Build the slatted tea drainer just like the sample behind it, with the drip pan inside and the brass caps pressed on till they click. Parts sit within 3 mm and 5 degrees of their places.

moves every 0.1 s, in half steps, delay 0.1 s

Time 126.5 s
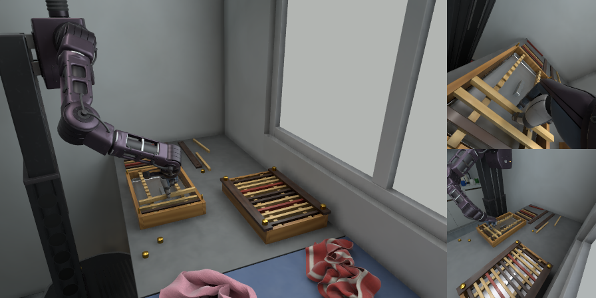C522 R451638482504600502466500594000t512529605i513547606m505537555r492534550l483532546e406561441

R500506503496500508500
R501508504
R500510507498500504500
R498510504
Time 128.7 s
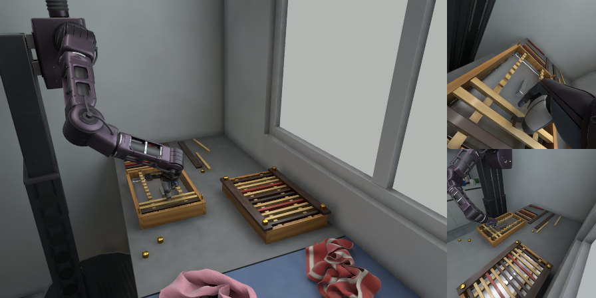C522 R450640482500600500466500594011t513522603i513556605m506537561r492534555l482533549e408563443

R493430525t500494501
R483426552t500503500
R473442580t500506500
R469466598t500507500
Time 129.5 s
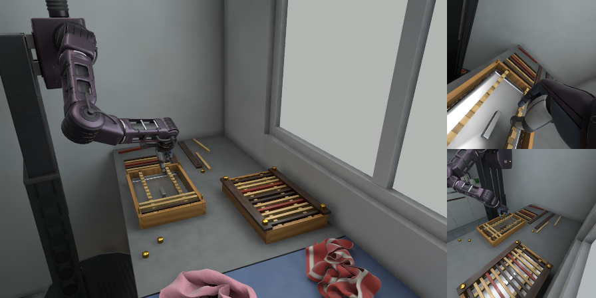C522 R442624509500600499466501594011t513523604i513556605m506537562r492534556l482533550e408561442

R478500562500502500500
R486498539
R494500519
hold
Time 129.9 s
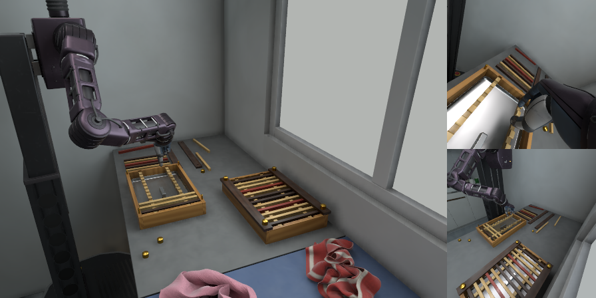C522 R438624519500600499467501595011t513523604i513556605m506537562r492534556l482533550e409567447

hold
hold
B500502505
B501509518
B502518536
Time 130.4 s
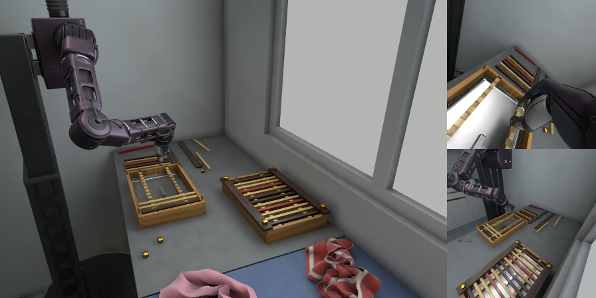C522 R438625520500600500467500594011t513523604i513556605m506537562r492534556l482533550e409567448

B503526551
B503531560
B503531559
B503527553
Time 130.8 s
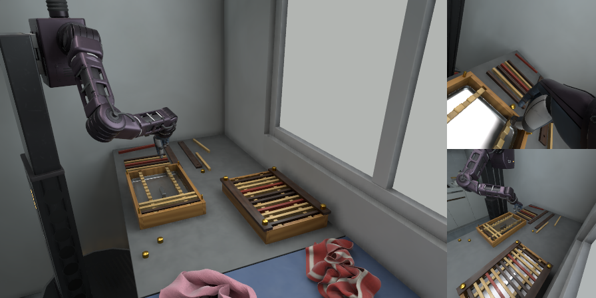C522 R434625541500600499454500589011t513523604i513556605m506537562r492534556l482533550e415567466

B503519540
B501510522
R502500496
hold
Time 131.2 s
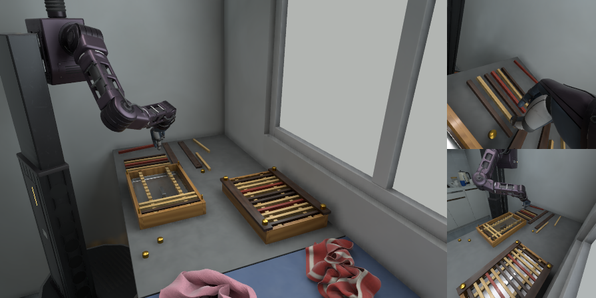C522 R427625560500600499444501583011t513523604i513556605m506537562r492534556l482533550e418567482

hold
hold
hold
R488498521
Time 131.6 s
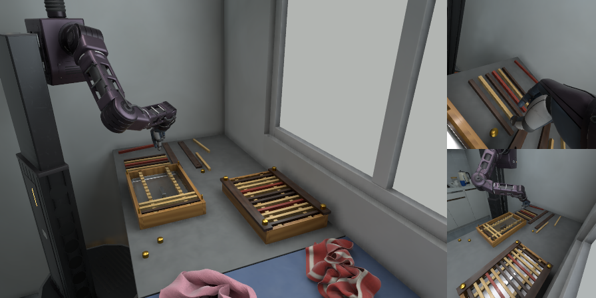C522 R428625558500600500444500583011t513523604i513556605m506537562r492534556l482533550e418567482

R477498536
R461500562
R446500582
R436500597
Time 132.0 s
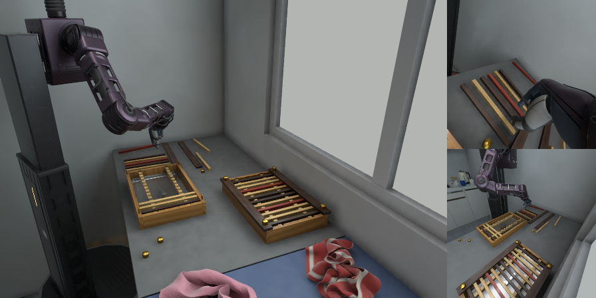C522 R424624565500600499444501583011t513523604i513556605m506537562r492534556l482533550e417571486

R432498602e491546577
R433498603502502499500e488542584
R432500602e492534589
R432502602501502502500e490530590
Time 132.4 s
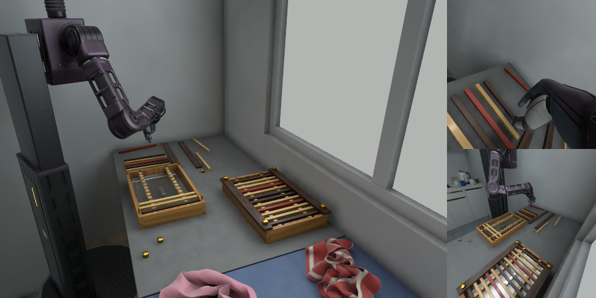C522 R411624584500600499444501583011t513523604i513556605m506537562r492534556l482533550e415581502

R433504599
R435510595
R439516590500502500500
R444528584
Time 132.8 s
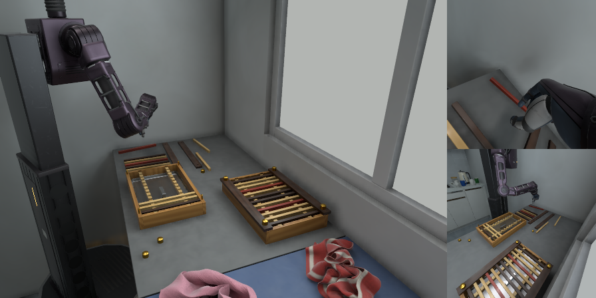C522 R398626604500600499445500583011t513523604i513556605m506537562r492534556l482533550e412586520

R451538573e471508567
R462552557e485500552
R470560541e486500539
R483558524e486500525
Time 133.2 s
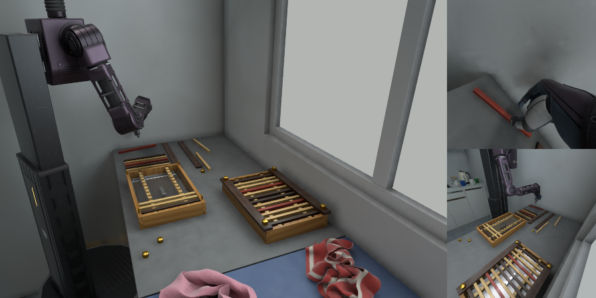C522 R389633619500600499446501584011t513523604i513556605m506537562r492534556l482533550e406588535

R493548510502502499500
R497528502
hold
hold
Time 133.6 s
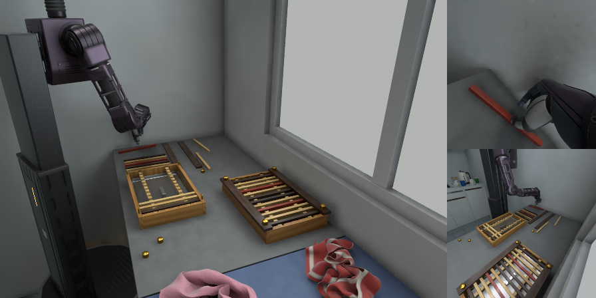C522 R387643622500600499446501584011t513523604i513556605m506537562r492534556l482533550e404588538

hold
R502510499t500498500i500502500
R503520498
R502526496
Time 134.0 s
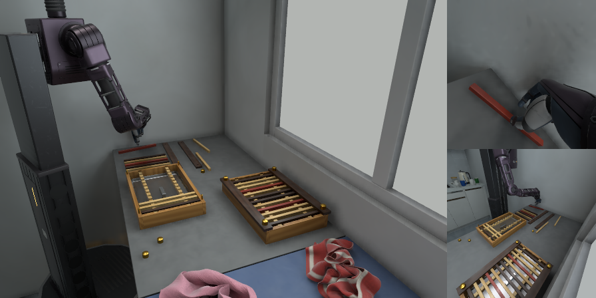C522 R387644621500600500446500584012t513522604i513557605m506537562r492534556l482533550e403588538

R500526497
R499526498
R500524500
hold
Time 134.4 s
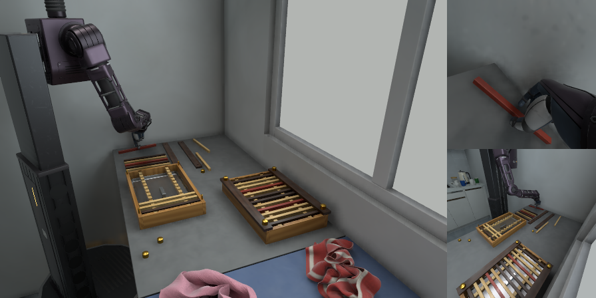C522 R387649621500600500446500584013t513521604i513558605m506537562r492534556l482533550e403588539

hold
R498500501
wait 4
R500502500
hold
hold
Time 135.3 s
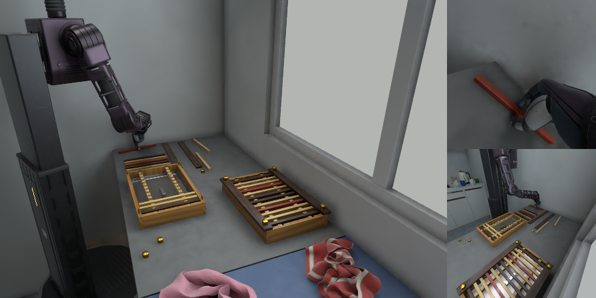C522 R387650621500600500446500584013t513521604i513558605m506537562r492534556l482533550e403588539

hold
Rt500505500i500496500
hold
Rt500505500i500496500
Rt500505500i500496500
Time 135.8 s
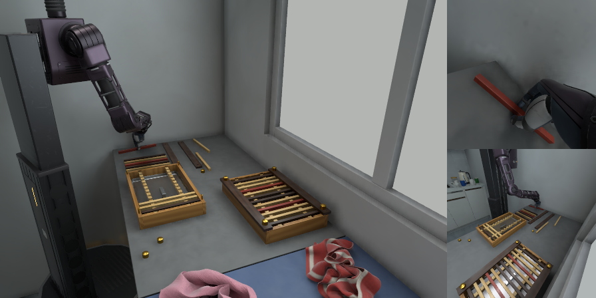C522 R387650621500600500446500584008t513525604i513555605m506537562r492534556l482533550e403588539

Rt500504500i500496500
Rt500504500i500496500
Rt500504500i501495500
Ri501495500
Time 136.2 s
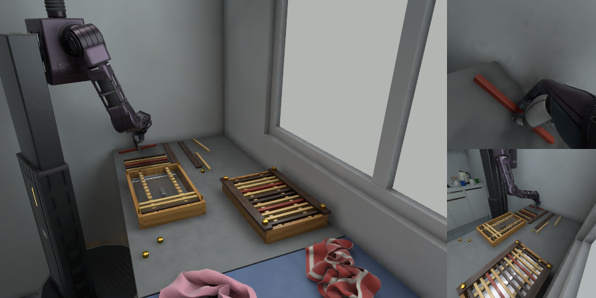C522 R387650621500600500446500584002t513529605i513551605m506537562r492534556l482533550e403588539

Rt500504499i500496499
Rt501508497i501492497m500500498r500500498l501500498
Rt501512495i502489495m500500497
Rr500500497
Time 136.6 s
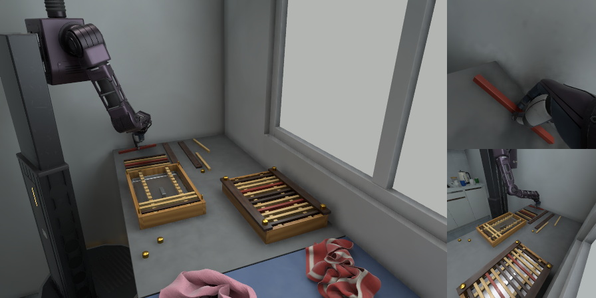C522 R387650621500600500446500584001t513530605i513549605m506537562r492534555l482533549e403588539

Rt501513496i502488496m500500497l501500498
Rm500500497r500500498
Rr500500498l500500498
hold
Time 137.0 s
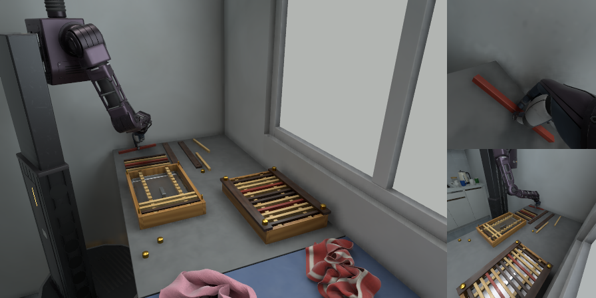C522 R387650621500600500446500584000t513531604i513549605m506537558r492533552l483533547e403588539

Rm500500497r500500498l500500498
Rr500500498l501499499
hold
hold
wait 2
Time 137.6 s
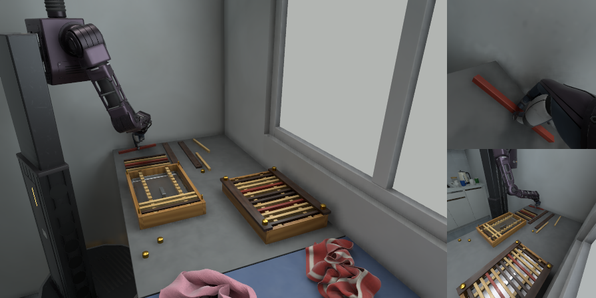C522 R387650621500600500446500584000t513531604i513549605m506537555r492533550l483532545e403588539

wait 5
R499480498
R500458497501500502500
R508432487504502502500
R519416475504504502500
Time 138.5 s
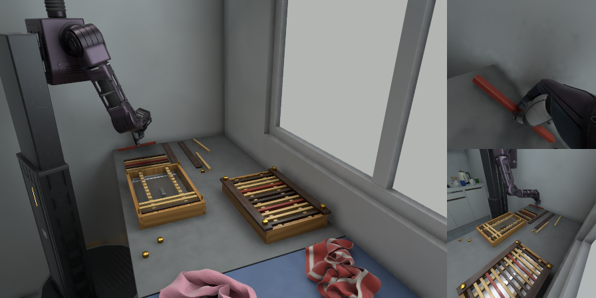C522 R388645620499600500446499584000t513531604i513549606m506537555r492533550l483532545e404588538

R535414453505508504500
R547424435509510506500
R558444420512512506500
R564460411512514506500
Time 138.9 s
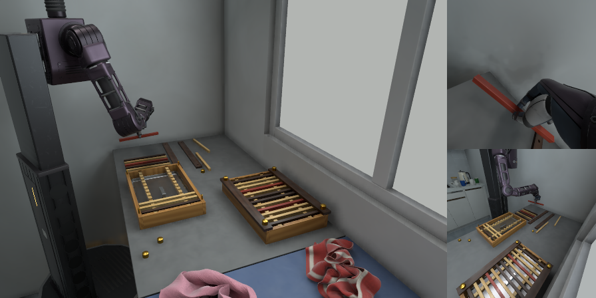C522 R395629611497600506451494587000t513531604i513549606m506537555r492533550l483532545e410587525

R570478404513516508500
R570488404513516508500e525454382
R571496403515516507500
R568498406513514505500
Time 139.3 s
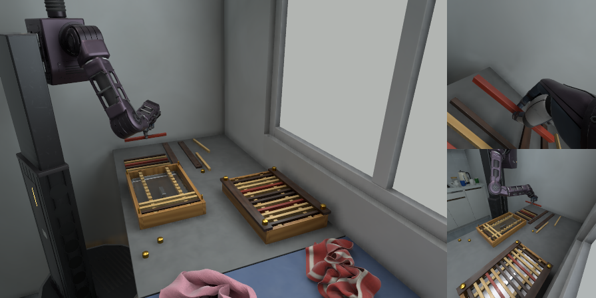C522 R409625592493599515461483591000t513531604i513549606m506537555r492533550l483532545e416580502

R566500402510514503500
R563500399507512503500
R558502398506510501500e520420425
R555502398503508500500e510426434
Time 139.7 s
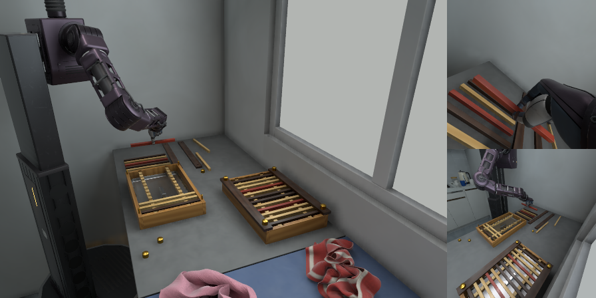C522 R421624572493597523470476592000t513531604i513549606m506537555r492533550l483532545e421566483

R549500397e496436442
R545500394497502500500e486444449
R540500394494500499500e479452453
R536500391492498499500e478456459
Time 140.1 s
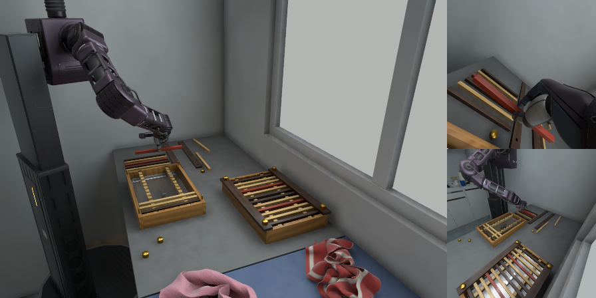C522 R431625551493597523473476593000t513531604i513549606m506537555r492533550l483532545e421552471

R532502392490496497500e479458463
R529502392488496496500e478462469
R528502390487494495500e479466473
R528502390485494496500
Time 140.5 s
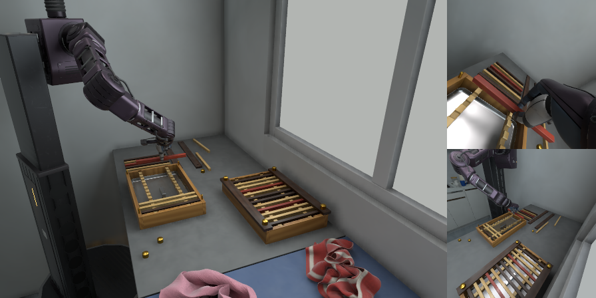C522 R438625529495599517470483594000t513531604i513549606m506537555r492533550l483532545e417544463

R525504394485494496500
R525506397485494496500e471502486
R525512399488494496500e463522492
R521516405488496496500e474524498
